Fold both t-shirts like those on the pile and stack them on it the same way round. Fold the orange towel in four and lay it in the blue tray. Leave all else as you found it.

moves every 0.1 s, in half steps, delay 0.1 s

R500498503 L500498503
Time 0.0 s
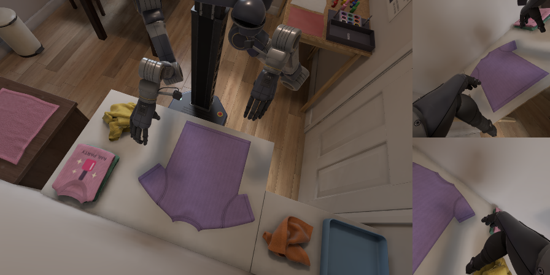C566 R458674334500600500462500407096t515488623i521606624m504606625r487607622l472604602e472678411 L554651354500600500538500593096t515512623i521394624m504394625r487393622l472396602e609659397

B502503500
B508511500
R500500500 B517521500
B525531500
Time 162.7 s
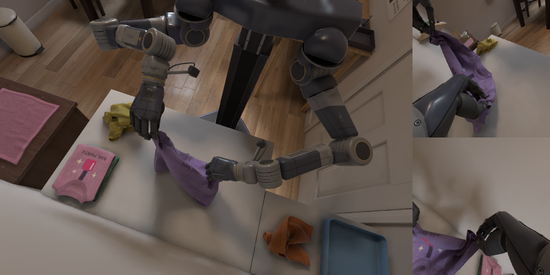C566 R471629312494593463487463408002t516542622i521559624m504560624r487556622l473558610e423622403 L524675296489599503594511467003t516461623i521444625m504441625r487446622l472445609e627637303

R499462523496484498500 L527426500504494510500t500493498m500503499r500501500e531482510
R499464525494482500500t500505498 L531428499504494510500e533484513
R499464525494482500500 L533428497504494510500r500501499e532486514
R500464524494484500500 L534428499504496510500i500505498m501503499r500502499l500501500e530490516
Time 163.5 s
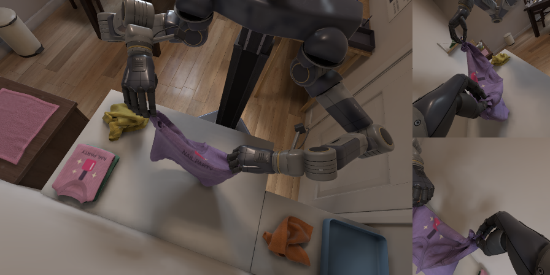C566 R471614322505590456510456411002t516542622i521559624m504560624r487556622l473558610e424627415 L538644296473596506593527476002t516460623i521443625m504442625r487448621l472446609e641630310

R500468527494484500500 L537432502504494510500i499506498e523488517
R502468526494484500500 L537430502502494511500l500501500e525488518
R502468526496482498500 L538430503502494511500t500492497e520490517
R500468524496482498500 L538432503502494511500r501501500e522490518
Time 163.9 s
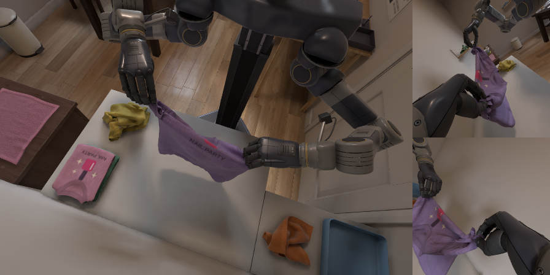C566 R471607327512588454521452415002t516542622i521559624m504560624r487556622l473558610e424629416 L545628296465593507591536481002t516460623i521443625m504442626r487447621l472446609e646628314

R500470524494484500500 L538432503502492511500m500504498e523488519
R500470524494484497500 L541432506502492511500e520492519
R502470523494484497500 L542432508501492513500r500501500e523492522
R502470523496484498500 L542434508501492513500e523490522
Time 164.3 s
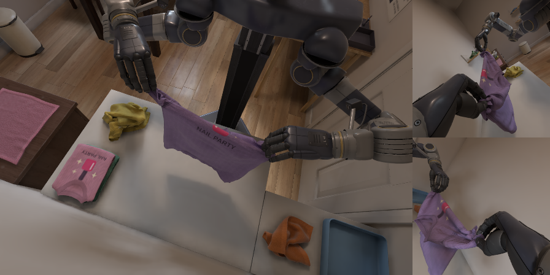C566 R471600331519586452530448420002t516542622i521559624m504560624r487556622l473558610e425631416 L554613297456590505589544487002t515460623i521443625m504442626r488448622l472447609e651625319

R503470524496482498500 L541434509504492513500e518490519
R502470523494482497500 L542434510504492513500e515490519
R502472523494484497500 L543436509502492511500e518492519
R500474524494484497500 L545436511502492511500e516488518
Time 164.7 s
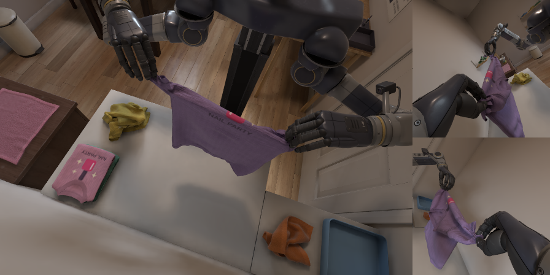C566 R472594336527583452539445427001t515543622i521559624m504560624r487556622l473558610e425631414 L562599298447585504585553493002t515460623i521443625m504442626r488448622l472447609e655623324

R502474523496484498500m500499500 L541438512502492511500e516486521
R502482514497490500500 L527462508501494507500
hold
hold
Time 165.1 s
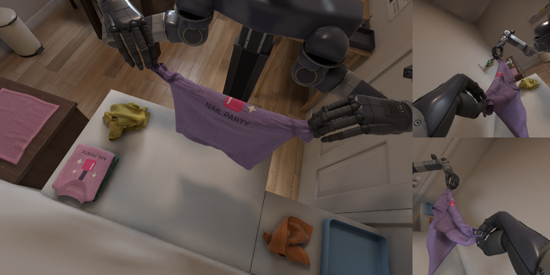C566 R472590339531582452544443431001t515543622i521559624m504559624r487556622l473558610e425631413 L568591300443582502582557497001t515460623i521443625m504443625r488449622l472447609e658621327

Ri499496499 L499500501
hold
Rr500499500
Rm500499500
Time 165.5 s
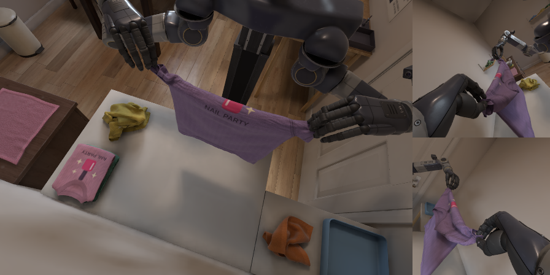C566 R472590339531582452544443431001t515543622i521559625m504559624r487556622l473558610e425631413 L568591300443582502582557497001t515460623i521443625m504443625r488449622l472447609e658621327

R503500503 L503498503
hold
hold
hold
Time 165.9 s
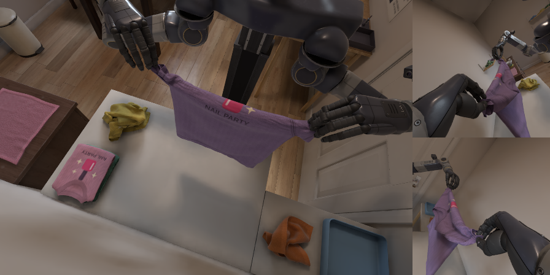C566 R472590339531582452544443431001t515543622i521559625m504558624r488555622l473558610e425631413 L568591300443582502582557497001t515460623i521443625m504443625r488449622l472447609e658621327

hold
hold
hold
hold
